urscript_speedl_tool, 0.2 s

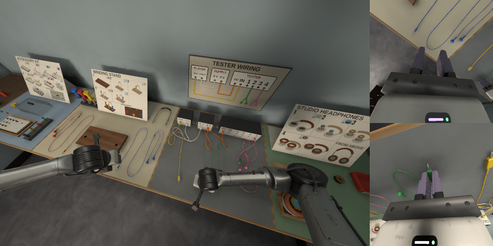R 88 698 107, -2 100 4, -95 -3 30, 8. L -322 556 190, -7 95 30, 97 -1 26, 30. Base. Head 0 54. Camera 736, 0 81 58, 100 0 0

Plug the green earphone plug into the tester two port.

speedl(in_tool([-0.042, 0.066, -0.025, -0.24, -0.19, 1.30]), a=5) # right
rq_move(254) # right
speedl(in_tool([0.000, 0.000, 0.000, 0.00, 0.00, 0.00]), a=5) # left
rq_move(174) # left
set_base([0.000, 0.000, 0.00])
set_head([0.00, 0.00])
